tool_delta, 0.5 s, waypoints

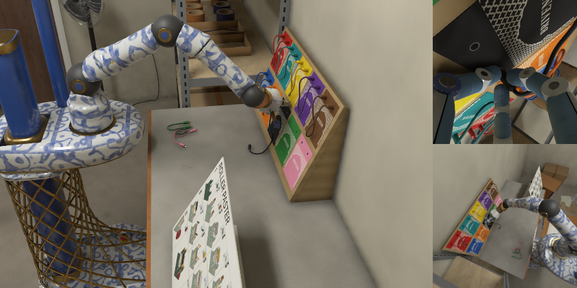R 224 790 1389, 45 53 72, -88 13 46, 11, tips 0 -13 146, 7 7 147, -16 5 148. Base. Camera 963, 0 57 82, 100 1 0

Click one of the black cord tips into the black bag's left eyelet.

R501499502500500500511t500491501i504502500m496502500
